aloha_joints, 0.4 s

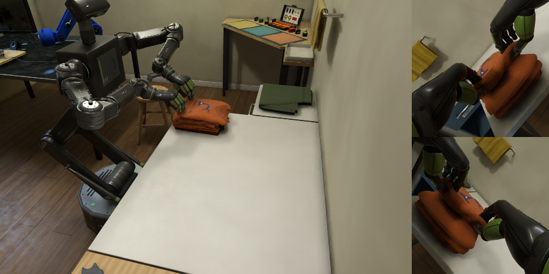R joints 81 46 -94 133 14 -71 78, 475 -74 101, 46 8 -88, 82 35 46, 0, tips 22 45 121, 20 63 126, 4 58 125, -12 53 122, -27 55 109. L joints 99 39 -113 132 16 -69 94, 474 59 100, 45 -8 -89, -82 35 -45, 3, tips 16 -44 121, 20 -63 126, 5 -60 125, -13 -56 122, -28 -56 109. Torso joints 328. Base. Camera 923 -1228 776, -22 80 -56, 97 26 -2
[1.730, 0.681, -1.972, 2.304, 0.273, -1.202, 1.637, 0.03, 0.016, -0.044, 0.121, 0.020, -0.063, 0.126, 0.005, -0.060, 0.125, -0.013, -0.056, 0.122, -0.028, -0.056, 0.109, 1.418, 0.795, -1.639, 2.319, 0.253, -1.234, 1.362, 0.00, 0.022, 0.045, 0.121, 0.020, 0.063, 0.126, 0.004, 0.058, 0.125, -0.012, 0.053, 0.122, -0.027, 0.055, 0.109, 0.328, 0.000, 0.000, 0.000]

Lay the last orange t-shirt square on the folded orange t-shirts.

[1.730, 0.686, -1.970, 2.307, 0.305, -1.192, 1.630, 0.00, 0.018, -0.063, 0.112, 0.020, -0.043, 0.119, 0.004, -0.052, 0.122, -0.013, -0.054, 0.122, -0.028, -0.056, 0.109, 1.423, 0.794, -1.636, 2.321, 0.296, -1.246, 1.357, 0.00, 0.019, 0.065, 0.111, 0.020, 0.042, 0.119, 0.004, 0.051, 0.122, -0.012, 0.053, 0.122, -0.027, 0.055, 0.109, 0.328, 0.000, 0.000, 0.000]
